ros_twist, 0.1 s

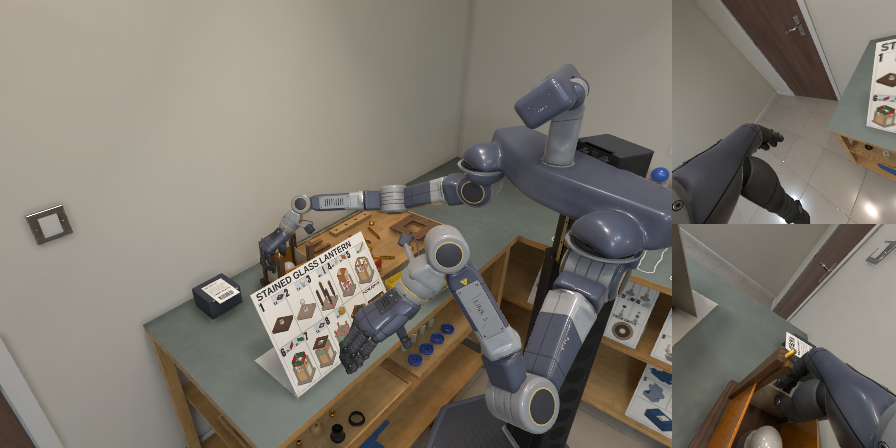R 655 -467 116, 8 0 -100, 95 29 8, 2, tips 14 37 124, 24 53 127, 6 56 125, -10 43 56, -22 42 51. L 535 210 362, 0 0 -100, -100 0 0, 96, tips 15 12 123, 21 -106 124, 4 -106 125, -13 -107 122, -28 -104 102. Base. Camera 733 759 963, -20 -84 -49, -96 26 -4

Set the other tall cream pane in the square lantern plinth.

right_twist: {linear: {x: 0.000, y: -0.009, z: 0.108}, angular: {x: 0.00, y: 0.00, z: 0.00}}
right_gripper: {position: 0.009}
right_thumb: {thumb_x: 0.000, thumb_y: 0.000, thumb_z: 0.000}
right_index: {index_x: 0.000, index_y: 0.000, index_z: 0.000}
right_middle: {middle_x: 0.000, middle_y: 0.000, middle_z: 0.000}
right_ring: {ring_x: 0.000, ring_y: 0.000, ring_z: 0.000}
right_little: {little_x: 0.000, little_y: 0.000, little_z: 0.000}
left_twist: {linear: {x: 0.000, y: 0.000, z: 0.000}, angular: {x: 0.00, y: 0.00, z: 0.00}}
left_gripper: {position: 0.096}
left_thumb: {thumb_x: 0.000, thumb_y: 0.000, thumb_z: 0.000}
left_index: {index_x: 0.000, index_y: 0.000, index_z: 0.000}
left_middle: {middle_x: 0.000, middle_y: 0.000, middle_z: 0.000}
left_ring: {ring_x: 0.000, ring_y: 0.000, ring_z: 0.000}
left_little: {little_x: 0.000, little_y: 0.000, little_z: 0.000}
cmd_vel: {linear: {x: 0.000, y: 0.000}, angular: {z: 0.00}}
